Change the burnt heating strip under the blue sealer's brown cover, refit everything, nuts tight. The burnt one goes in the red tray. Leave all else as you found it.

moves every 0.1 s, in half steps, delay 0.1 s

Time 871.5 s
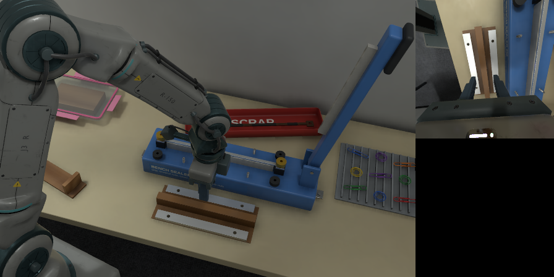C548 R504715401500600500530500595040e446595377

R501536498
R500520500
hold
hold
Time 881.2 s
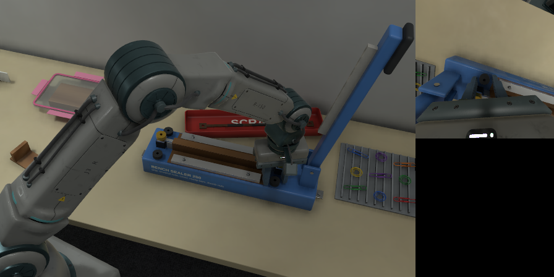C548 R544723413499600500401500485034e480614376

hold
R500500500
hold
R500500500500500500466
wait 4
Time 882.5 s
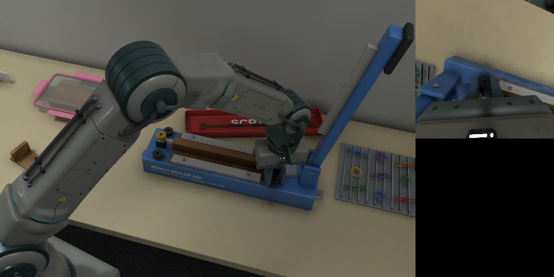C548 R544723413500600500401500485024e480614376

R496436500498488499500
R490448502498464499500
R484468506500436500500
R480488506499416502500
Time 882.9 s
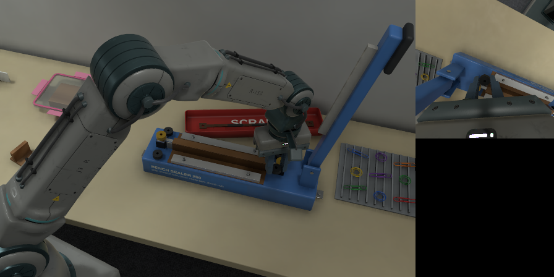C548 R543711413500600500404500473024e476609374

R475496506499404502500
R474500508500398500500
R474500508500398500500
R474502508500398500500
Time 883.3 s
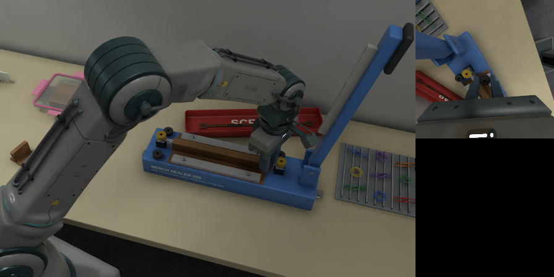C548 R538709414500600500442500419024e475607369

R476502509500398500500e498496486
R474500508497398501500e498496486
R474500508497400501500
R477506507500408500500
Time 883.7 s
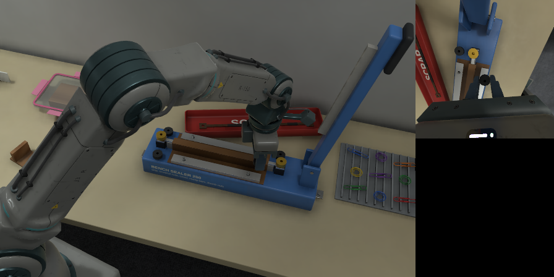C548 R532709416500600500513500401024e475606365

R480512506500420500500e517506473
R488518503500448500500e523512473
R495520502499476502500e521514483
R497512501499492502500
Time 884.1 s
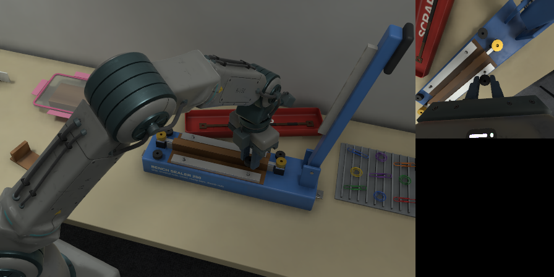C548 R528711417500600500564500423024e478607360

R499504502500498500500
hold
R501500498
hold
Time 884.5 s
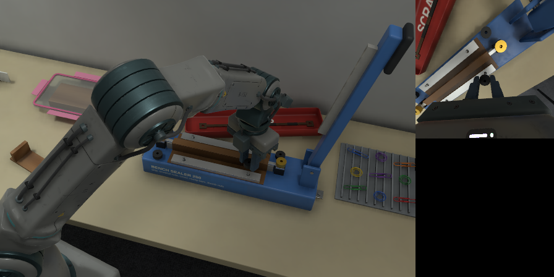C548 R528713418500600500567500426024e480608359

hold
R498510499
R498518499e511508494
R499522497e518512491
R499520497e517512492
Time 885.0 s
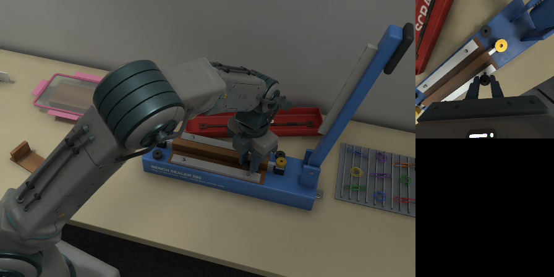C548 R528715417500600500567500425024e481609359

R498520499
R500518500
R500514500
R500514500
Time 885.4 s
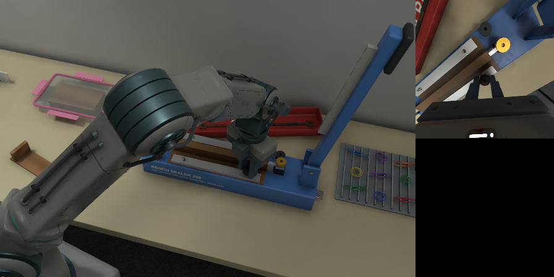C548 R528719417500600500567500425024e483611358

hold
hold
R501508503
R500504504
hold
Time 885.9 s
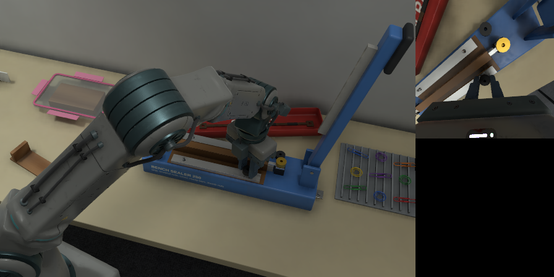C548 R528719417500600500567500425024e483611358

R497502501
R496502498
R497502497
R500502496
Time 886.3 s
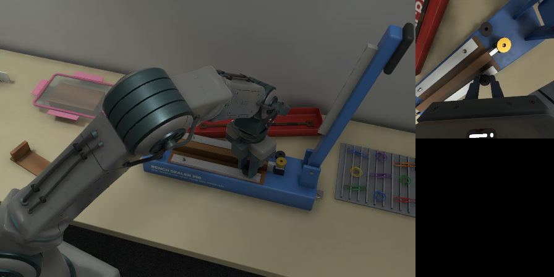C548 R527719417500600500567500425024e483611358

R503502495
R504502495
R505502498
R504502502
